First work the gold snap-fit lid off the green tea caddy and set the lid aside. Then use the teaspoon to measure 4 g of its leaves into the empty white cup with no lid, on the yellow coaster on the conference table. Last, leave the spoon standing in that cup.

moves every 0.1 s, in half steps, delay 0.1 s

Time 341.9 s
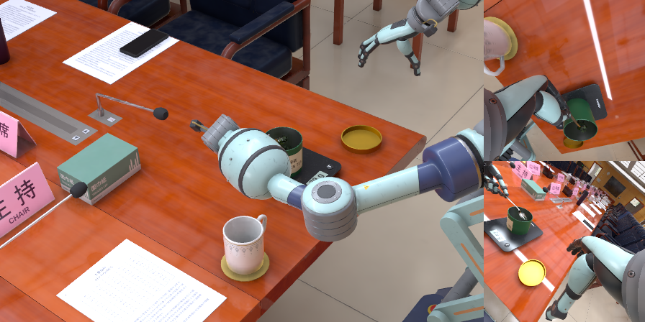C539 R577765668500600499408501540096t515479617i521615619m504616620r487615617e662719715 L497788615546533582504407536000t516459623i517447625m507455563r490456556e532744519

L500492486513500490500
L499486478520500487500
L496482476524500486500
L497484480520500487500
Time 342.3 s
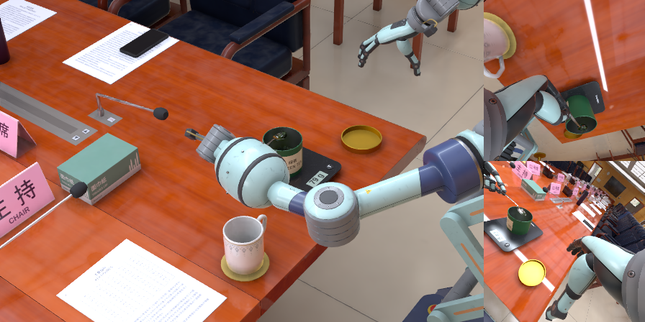C539 R577765668500600499408501540096t515479617i521615619m504616620r487615617e662719715 L496785612548521585497403526000t516459623i517447625m507455563r490456556e533745516

L500490488e495504519
hold
L504496499
hold
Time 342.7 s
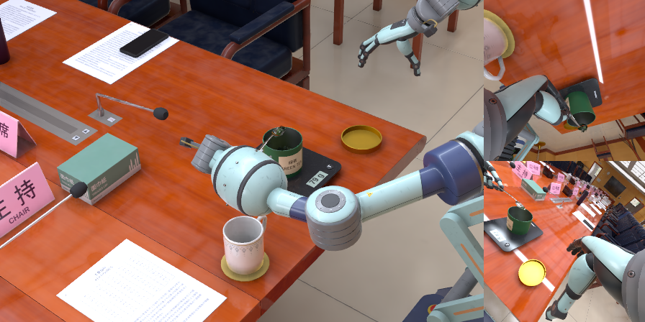C539 R577765668500600499408501540096t515479617i521615619m504616620r487615617e662719715 L496783610549513586493402519000t516459623i517447625m507455563r490456556e534745515

hold
hold
hold
hold
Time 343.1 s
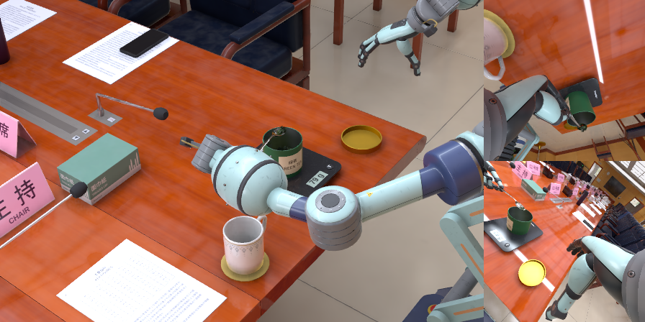C539 R577765668500600499408501540096t515479617i521615619m504616620r487615617e662719715 L496783610549513586493402519000t516459623i517447625m507455563r490456556e534745515

hold
hold
L497498466500498500500
L490498435500496500500
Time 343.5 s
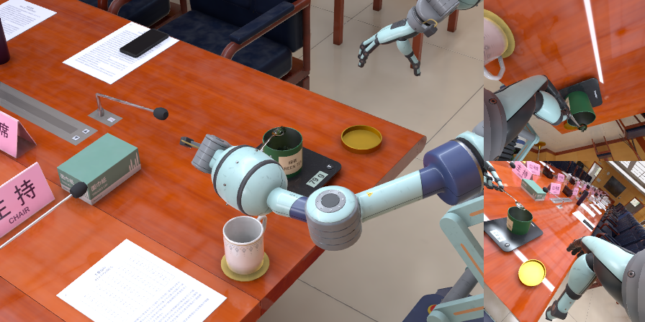C539 R577765668500600499408501540096t515479617i521615619m504616620r487615617e662719715 L496783610549513586493402519000t516459623i517447625m507455563r490456556e534745515

L485496417500494500500
L484496413500494500500
L486496411500494502500
L486498411500492500500
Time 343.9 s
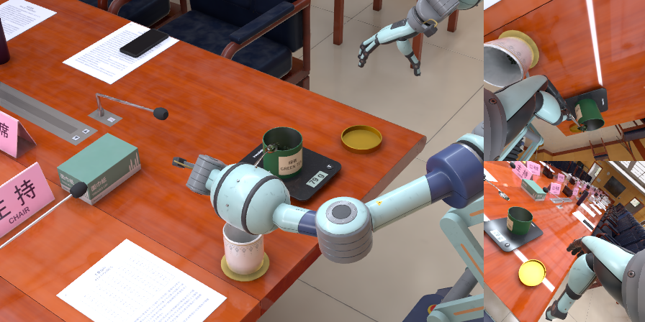C539 R577765668500600499408501540096t515479617i521615619m504616620r487615617e662719715 L492783592545514588492402520000t516459623i517447625m507455563r490456556e537744505

L484496411500492500500
L484498411500494500500
L484498413500494500500
L486498413500494500500
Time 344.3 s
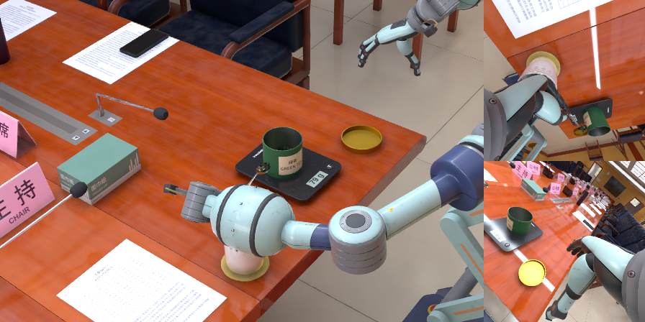C539 R577765668500600499408501540096t515479617i521615619m504616620r487615617e662719715 L487783572540514591491402519000t516459623i517447625m507455563r490456556e542741496

L486496413500494500500
L486496413500494500500
L486498413498494502500
L486498413498494502500
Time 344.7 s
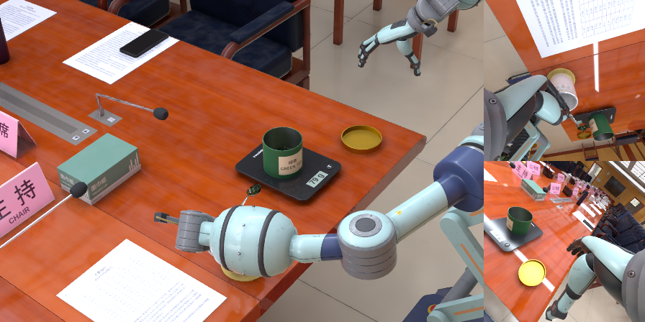C539 R577765668500600499408501540096t515479617i521615619m504616620r487615617e662719715 L483782553535514592490402519000t516459623i517447625m507455563r490456556e545739491

L486498413500494500500
L487498419498494500500
L490490439489498506500
L492478463480502511500
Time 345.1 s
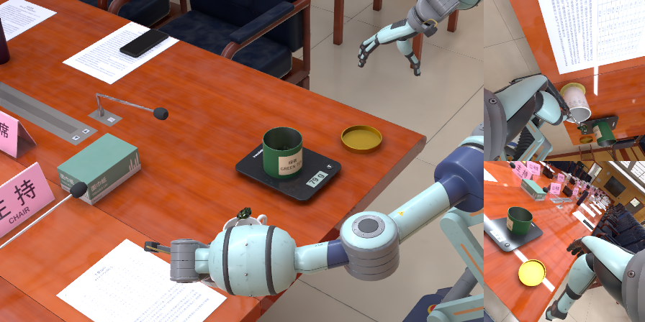C539 R577765668500600499408501540096t515479617i521615619m504616620r487615617e662719715 L479782535531517594490403521000t516459623i517447625m507455563r490456556e546739489

L494468489474506516500
L499466508469508519500
L502468514467508519500
L502468516467508519500
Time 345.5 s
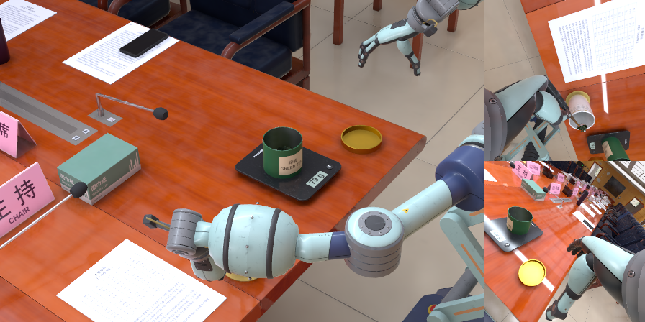C539 R577765668500600499408501540096t515479617i521615619m504616620r487615617e662719714 L477777533532540586504409541000t516459623i517447625m507455563r490456556e547735488

L503470520467508519500e483490519
L506470523469508519500
L508472525468510517500
L510476527466510517500
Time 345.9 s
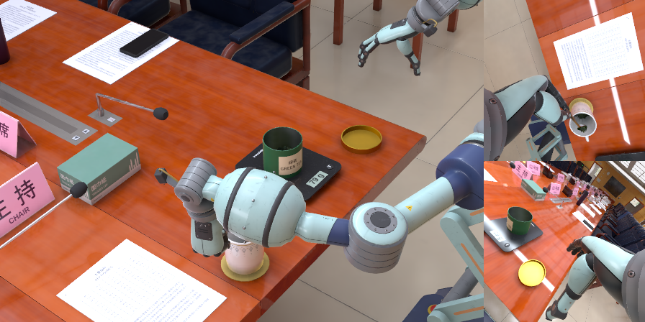C539 R577765668500600499408501540096t515479617i521615619m504616620r487615617e662718715 L477771537529565570520424562000t516459623i517447625m507455563r490456556e548732487

L513476528469508521500
L515478528471508521500
L516478526471508523500
L518478525471510525500
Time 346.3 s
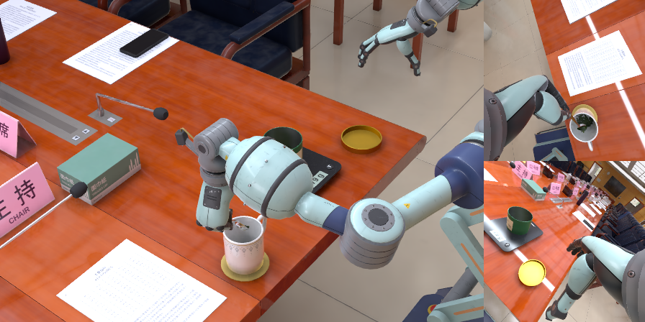C539 R577765668501600499408501540096t515479617i521615619m504616620r487615617e662719715 L479767543522584550535445576000t516459623i517447625m507455563r490456556e547731489

L520480525471510525500
L522484527473508524500
L522488527473508524500
L524492527471510525500
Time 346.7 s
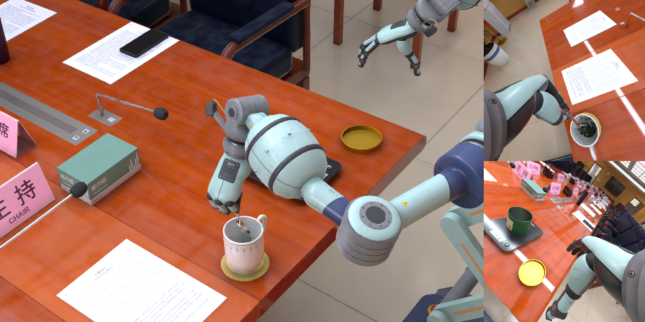C539 R577765668500600499408501540096t515479617i521615619m504616620r487615617e662719715 L483763548506595530548471582000t516459623i517447625m507455563r490456556e546730490

Re496506499 L527494528471510525500e475502536
L527496528473508524500e474500539
Re496506501 L524498527475508522500e476486538
L522502523477508520500e480468538
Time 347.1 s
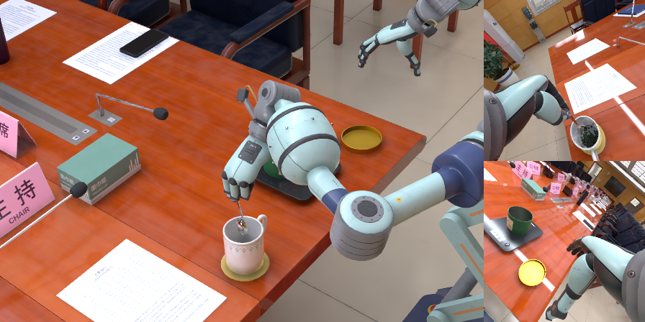C539 R577765668501600499408501540096t515479617i521615619m504616620r487615617e662718714 L487763554489599509557499582000t516459623i517447625m507455563r490456556e543731493

L516502514486504514500e482476529
L509500503e486490525
L494488489507500491500
L482472476517500479500
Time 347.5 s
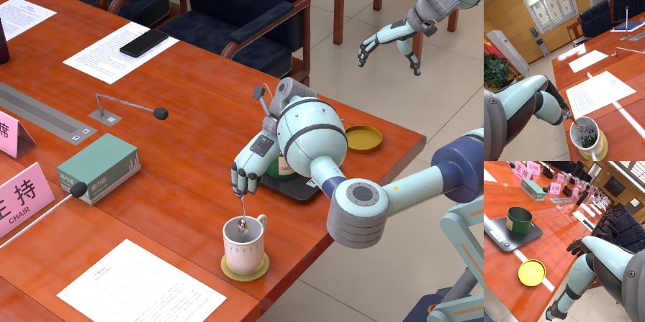C539 R577765668500600499408501540096t515479617i521615619m504616620r487615617e662718714 L489763556481598501559511580000t516459623i517447625m507455563r490456556e542726496

L475462471524500474500
L474460474526502474500
L479470495526502474500
L488484526524502474500
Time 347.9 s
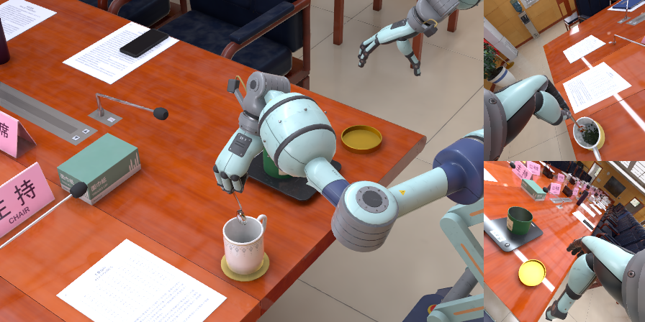C539 R577765668500600499408501540096t515479617i521615619m504616620r487615617e662718714 L484755552501598519559484579000t516459623i517447625m507455563r490456556e544725493

L496498555521502477500
L504506574517502477500
L507510582515502479500
L511512583513504482500e463490577
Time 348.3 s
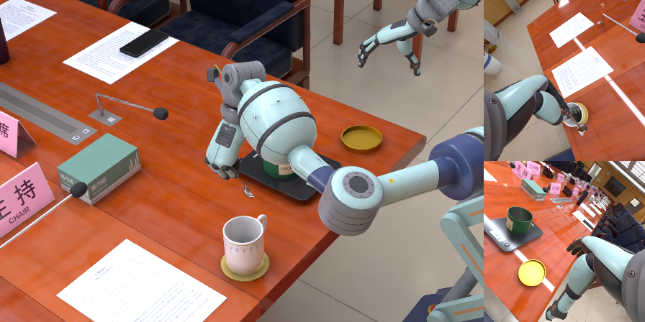C539 R577765668500600499408501540096t515479617i521615619m504616620r487615617e662718714 L484755563518593532555464575000t516459623i517447625m507455563r490456556e539723500

L515512585512504484500t502483493
L518510588510502488500
L522510592509502491500
L529508595
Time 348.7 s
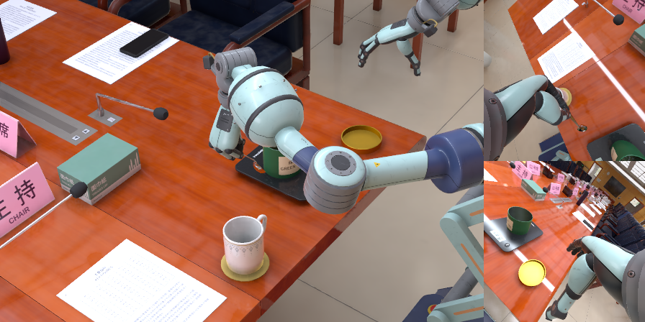C539 R577765668500600499408501540096t515479617i521615619m504616620r487615617e662718714 L487758585531587540551450570000t516459623i517447625m507455563r490456556e533722513

L533504596502502498500
L536504598e482494594
L537510595498500502500e487492595
L538516589497500507500
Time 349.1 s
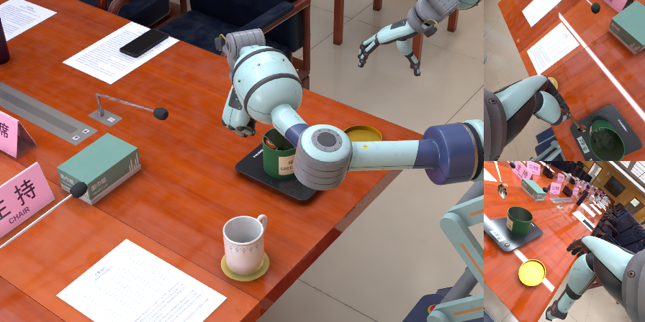C539 R577765668500600499408501540096t515479617i521615619m504616620r487615617e662718714 L494760607533586540551448569000t516459623i517447625m507455563r490456556e529721528

L535534565493502509500
L528554536490502512500
L521562517490500514500
L520562509492500511500
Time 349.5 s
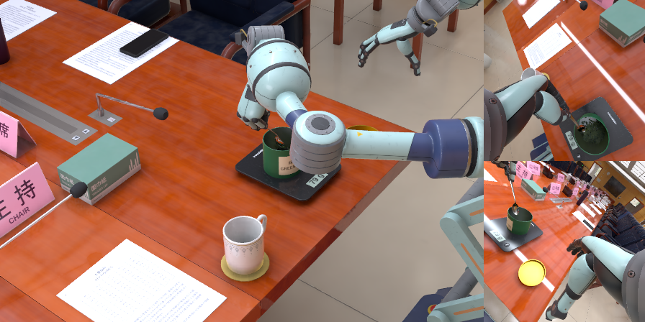C539 R577765668500600499408501540096t515479617i521615619m504616620r487615617e662718714 L501769620526590534555457571000t516459623i517447625m507455563r490456556e528722540

L517552507495500507500
L515544506
L509532505503500495500
L506522501509500491500
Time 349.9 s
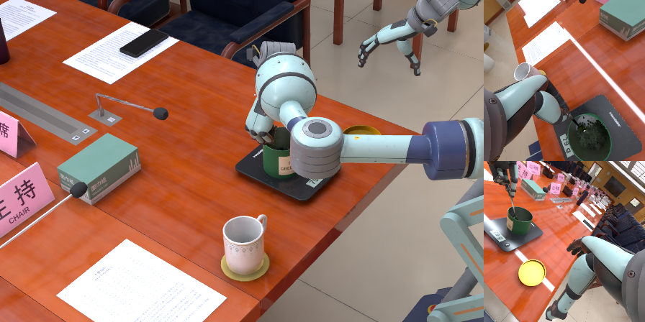C539 R577765668500600499408501540096t515479617i521615619m504616620r487615617e662718714 L503781622523592531557462573000t516459623i517447625m507455563r490456556e528727543

L504516497514500486500e500514502
L504516497516500483500
L504512499514500486500
L506510501512500488500
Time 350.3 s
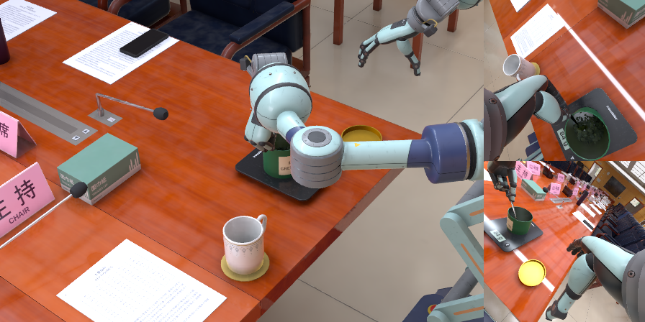C539 R577765668500600499408501540096t515479617i521615619m504616620r487615617e662718714 L504785622532586540552449568000t516459623i517447625m507455563r490456556e528730540

L504510501510500488500
L504510501510500488500
L506508499507500493500
L504500499504500497500
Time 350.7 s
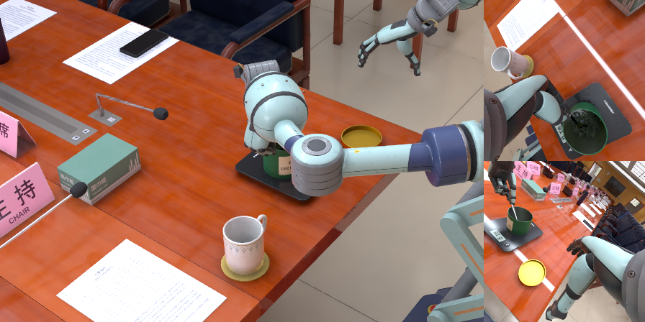C539 R577765668500600499408501540096t515479617i521615619m504616620r487615617e662718714 L505787623539580546547440564000t516459623i517447625m507455563r490456556e528733537

hold
hold
L504498497
hold
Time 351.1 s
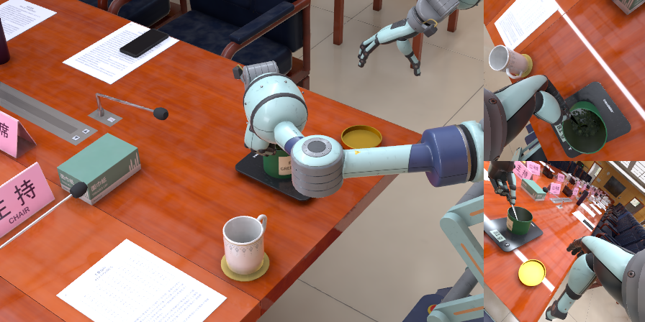C539 R577765668500600499408501540096t515479617i521615619m504616620r487615617e662718714 L505787623540579547547439564000t516459623i517447625m507455563r490456556e528733537

hold
hold
hold
Lt504482493
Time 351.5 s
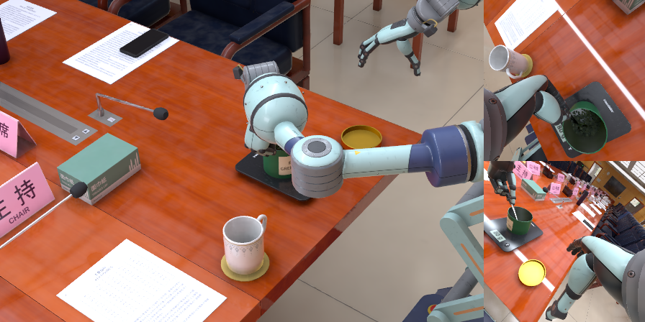C539 R577765668500600499408501540096t515479617i521615619m504616620r487615617e662718714 L505787623540579547547439564000t516459623i517447625m507455563r490456556e528733537

hold
hold
hold
hold
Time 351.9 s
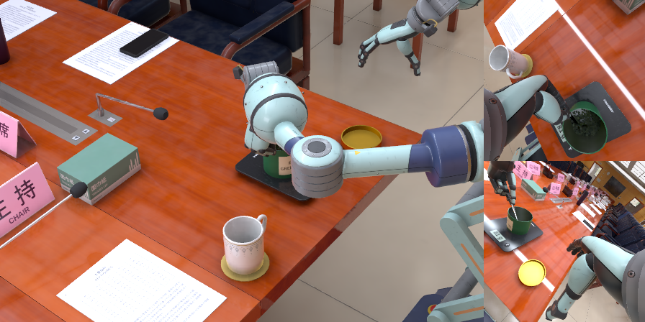C539 R577765668500600499408501540096t515479617i521615619m504616620r487615617e662718714 L505787623540579547547439564000t516459624i517447625m507455563r490456556e528733537

hold
hold
hold
hold
